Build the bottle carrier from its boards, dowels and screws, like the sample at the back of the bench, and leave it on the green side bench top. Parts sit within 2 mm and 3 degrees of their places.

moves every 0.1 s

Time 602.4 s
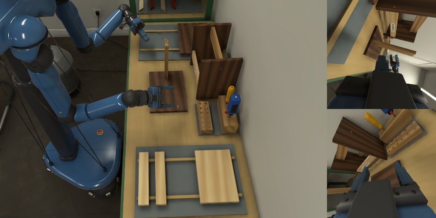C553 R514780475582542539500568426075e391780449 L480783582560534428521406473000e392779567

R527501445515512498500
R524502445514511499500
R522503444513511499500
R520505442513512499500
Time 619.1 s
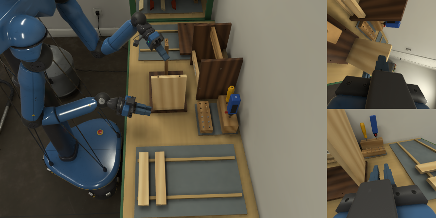C553 R489788457596528490492492401017e355774439 L506749509557547433519413455000e415774553

R553509487502501513500 L471520540496511501500
R559508496502496513500 L472521543495510502500
R560506503501492512500 L474520545495508502500
R559504508501488511500 L477520547494506502500
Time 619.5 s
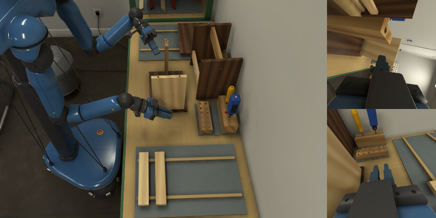C553 R515791455589545498501494400017e381780449 L494758528547543423515410459000e403778560

R558502512500485510500 L480520548494504502500
R557501516500481510500 L483521549494501502500
R555501520500478510500 L486521551495499501500
R550504523499476509500 L488522551496497501500
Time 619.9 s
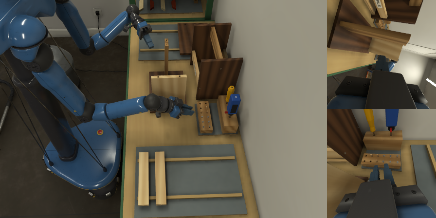C553 R540791462579557523531496405017e412776449 L487766550546537419516407467000e396779563

R543508526499475508500 L489523551496494501500
R532511524500477507500 L489525551497493501500
R520513519500482505500 L489526550499492500500
R510513512500489503500 L489524546500491500500
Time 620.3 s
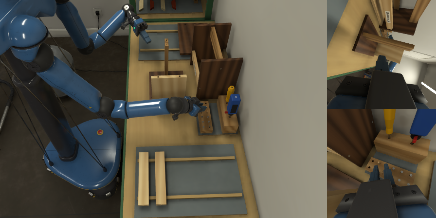C553 R553796471563563545558500419017e435765448 L482777571555533423519406472000e393779565

R503509506500495501500 L490522539500492501500
R500504501 L493517528500494501500
R499502500 L496511518500496501500
L498506509
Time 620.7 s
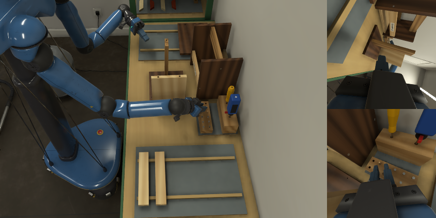C553 R553798472562564546560500420017e437764447 L479783582560533428521406474000e392779566

L499502503501499501500
hold
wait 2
L500500500
hold
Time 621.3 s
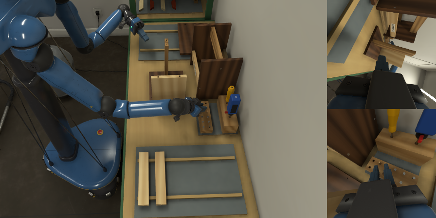C553 R553798472562564546560500420017e437764448 L479783583560535428522406474000e392779566

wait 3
L500500500
hold
hold
R500502500500500501500 L500500500
R500505500
R500508500
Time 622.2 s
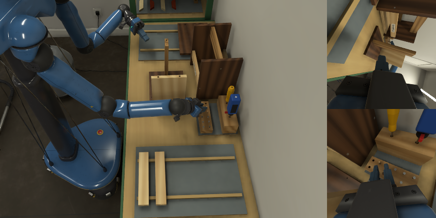C553 R554799472561564546560500420017e438763448 L480783583560535428522406474000e392779566

R500511500499500500500
R500511499
R500509500
R500506500
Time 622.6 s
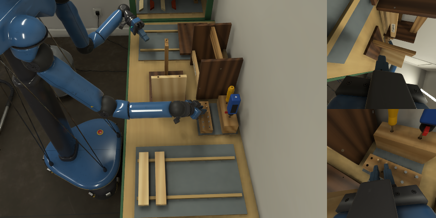C553 R554804472561565546560500420017e438763448 L480783583560535428522406474000e392779566

R500504500
hold
hold
R499499500500500500483
hold
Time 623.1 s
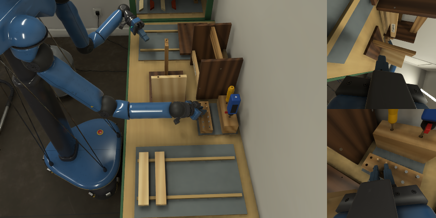C553 R554805472561565546560500420017e438763448 L480783583560535428522406474000e392779566

R500500500
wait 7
R500501500
hold
hold
R500499500
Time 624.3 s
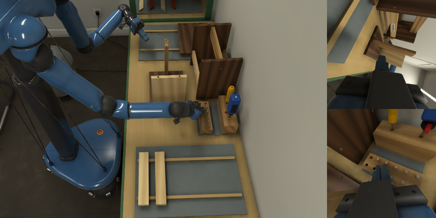C553 R554805472561564546560500420006e438763448 L479783583560535428522406474000e392779566

R500496500
R500490500
R500484499
R501477498500500499500
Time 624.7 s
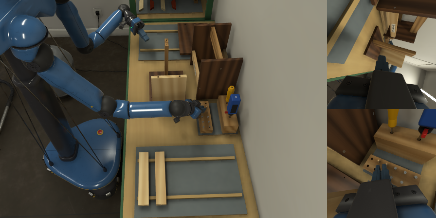C553 R554801472561565546560500420006e438763448 L480783583560535428522406474000e392779566

R502471496499499498500
R503463494498498496500
R504455493496497494500
R502448495495495492500
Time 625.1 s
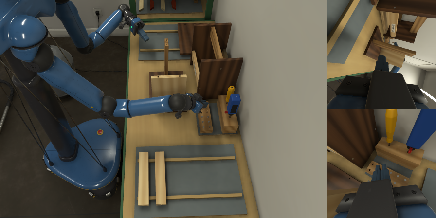C553 R555785470564563545562493422006e439763447 L480783583560535428522406474000e392779566

R499444499493494491500
R494444507492493491500
R489446515491492492500
R483451523491492494500
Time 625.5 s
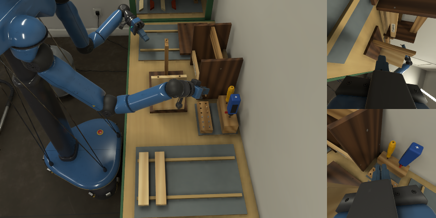C553 R553764471567560545567478429006e441761448 L480783583560535428522406474000e392779566

R479455530491493495500
R476462536492494497500
R473468540494495499500
R471474543496497500500
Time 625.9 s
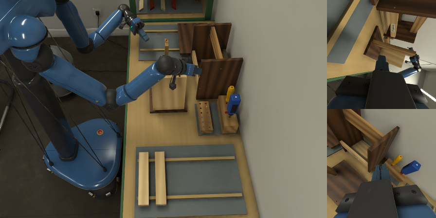C553 R542744487566561543572465440006e443760455 L480783583560535428522406474000e392779566

R470479546497499501500
R469483548500501502500
R469487549502502504500
R469492550504504505500
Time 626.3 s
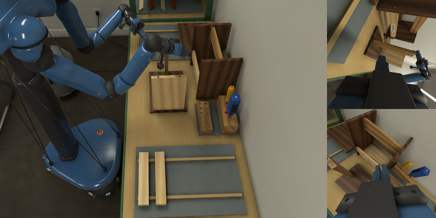C553 R529736508564564542573466440006e441759467 L480783583560535428522406474000e392779566

R470495551507506506500
R471500552509507507500
R472503552511508508500
R475507549512509509500
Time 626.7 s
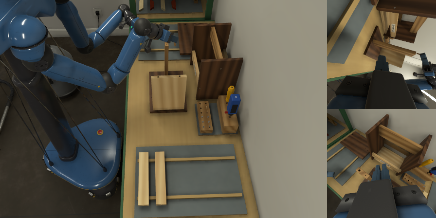C553 R516736531562565543568482429006e435759479 L480783583560535428522406474000e392779566

R479509544511508508500
R485511533509507506500
R490512522507505504500
R495510511
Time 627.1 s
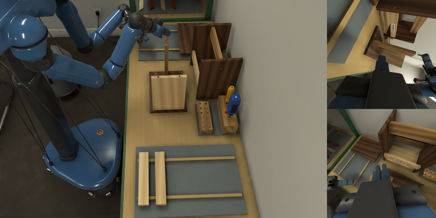C553 R509740546561565545561499420006e430760484 L480783583560535428522406474000e392779566

R498506504501500501500
R500503500
hold
hold
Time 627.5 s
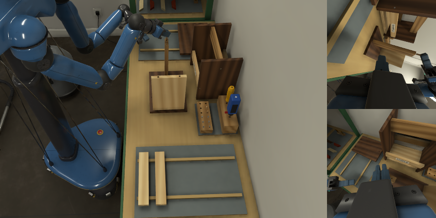C553 R509742547561565546560500420006e429761484 L480783583560535428522406474000e392779566

hold
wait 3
R499500500
R499502500
R499505500
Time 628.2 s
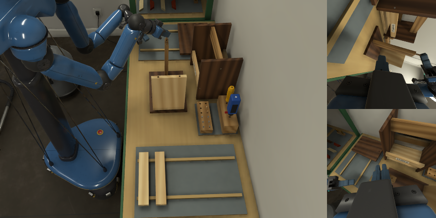C553 R508743547561565546561500420006e429761484 L480783583560535428522406474000e392779566

R500508500
R500509500
R500510500
R500510500499501501500
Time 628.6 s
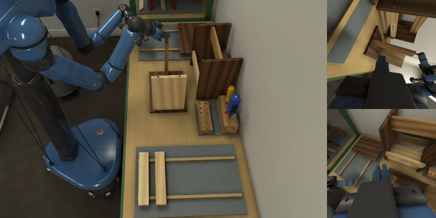C553 R508745547561564546560500420006e427762483 L479783583560535428522406474000e392779566

R500510500499500502510
R501509500499500502508
R501509500
hold
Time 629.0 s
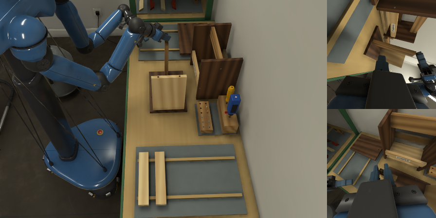C553 R508748547560565546560500420014e427763482 L480783583560535428522406474000e392779566

R501500500
R499494500
R499490499
R501486498
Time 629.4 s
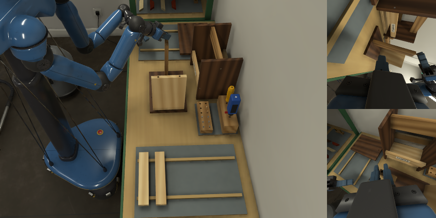C553 R508745547560566545560500420014e428762483 L479783583560535428522406474000e392779566

R503485496
R504490495
R504496495
R502501496
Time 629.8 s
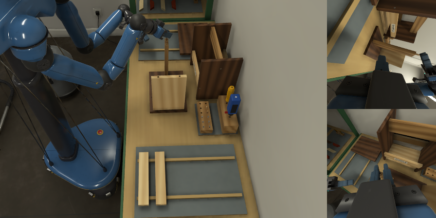C553 R510742545560566545560500420014e430760484 L480783583560535428522406474000e392779566

R500504498
R499508500
R499511500
R500515500
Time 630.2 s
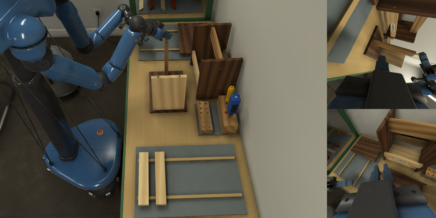C553 R510743544561564546560500420014e429761483 L479783583561534428522406474000e392779566

R501521500
R501525500
R501527500
R501527501
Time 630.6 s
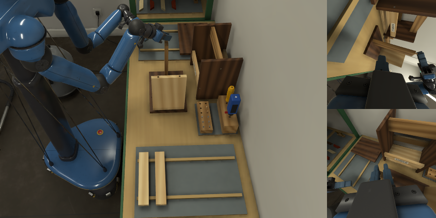C553 R509746544563562548560501420014e427763481 L479783582561534428522406474000e392779566

R502527501
R502526501
hold
hold
R502521501
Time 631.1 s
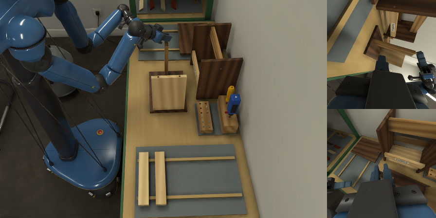C553 R509746544563561548560501420014e426764480 L479783582561534428522406474000e392779566

R502516500
R503507500
R504498498496500503503
R509488490497500501500
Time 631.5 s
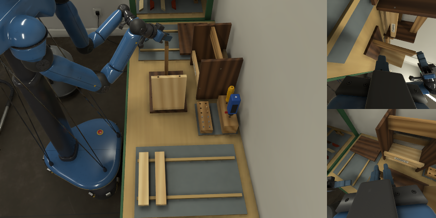C553 R510746544561565546560500420014e428763482 L480783583560535428522406474000e392779566

R515480480497500500500
R521481469497500499500
R528486459497501498500
R532491453
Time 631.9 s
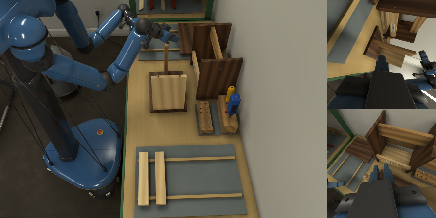C553 R518739534562565544560497420017e436759479 L479783583560534428522406474000e392779566

R533495450498501499500
R532498448498501500500
R531500448
R529504448500501500500
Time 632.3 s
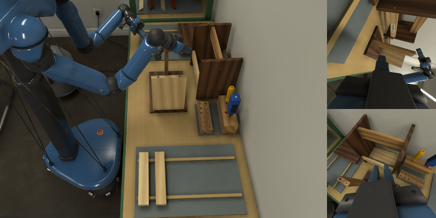C553 R534737509563566541559494419017e444756468 L480783583560535428522406474000e392779566

R528509448500501501500
R529515450501501501500
R529520454502501501500
R527529459503500501500
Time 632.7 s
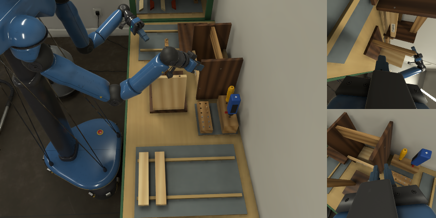C553 R546744487562567542558497419017e448755456 L480783583560535428522406474000e392779566

R526536466504500501500
R524544476504500501500
R521550485503500500500
R516555494502500499500
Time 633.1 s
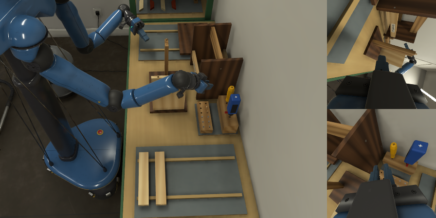C553 R557762475561565546559502419017e448755449 L480783583560535428522406474000e392779566

R512557501501500499500
R507557508
R503554511499499499500
R500546511498499499500
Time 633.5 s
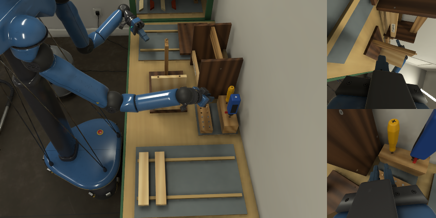C553 R561787477561564547559502420017e446757449 L480783583560535428522406474000e392779566

R499535509498500499500
R498522506
R498511503
R499504501
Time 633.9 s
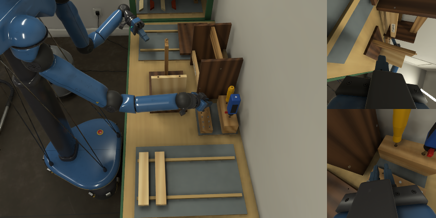C553 R561798480562564546559500420017e445758451 L480783583560535428522406474000e392779566

hold
hold
hold
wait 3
R500502500500499500500
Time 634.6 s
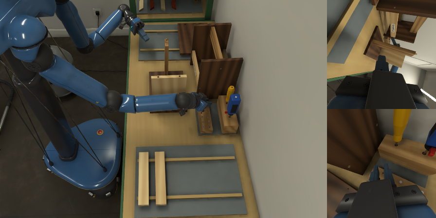C553 R561798480561564546560500420017e445758451 L480783583560535428522406474000e392779566

R500505500
R500508500
R500510500499500499500
R500511500
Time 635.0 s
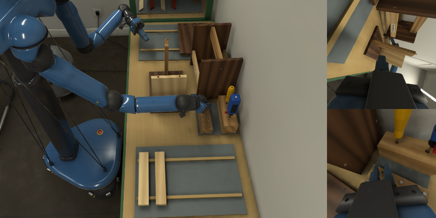C553 R561802480562564546560500420017e445758451 L480783583560535428522406474000e392779566

R500510500
R500506500500499500500
R500503500
hold
